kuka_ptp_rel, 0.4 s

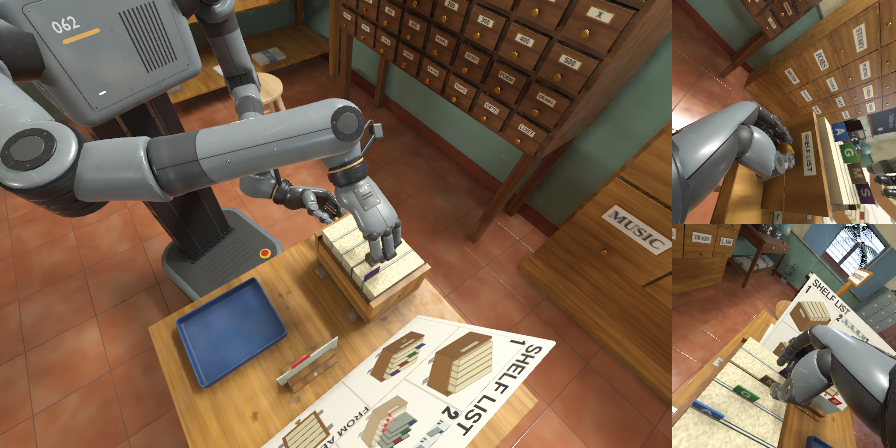R joints 78 18 -64 64 -144 81 -104, 662 71 171, 8 -2 -100, 96 -27 8, 28, tips 17 24 124, 25 69 125, 6 69 124, -15 70 121. L joints -11 16 -34 114 119 57 1, 525 122 61, 96 -26 -2, -24 -89 39, 14, tips 16 -33 123, 25 -63 124, 6 -64 124, -14 -59 121. Torso joints 663. Camera 792 -212 661, -35 45 -82, 77 64 2

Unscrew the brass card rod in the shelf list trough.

R: PTP_REL {A1 -0.01, A2 -0.08, A3 0.01, A4 -0.22, A5 0.00, A6 -0.12, A7 -0.09}
R: GRIP(28.3)
L: PTP_REL {A1 2.40, A2 1.05, A3 -4.62, A4 -4.81, A5 -12.95, A6 3.88, A7 -0.16}
L: GRIP(19.2)
L: SET_thumb({thumb_x -3.9, thumb_y 18.3, thumb_z 5.4})
L: SET_index({index_x 1.1, index_y -12.7, index_z 3.5})
L: SET_middle({middle_x 0.0, middle_y -7.4, middle_z 2.2})
L: SET_ring({ring_x 0.3, ring_y -3.2, ring_z 0.0})
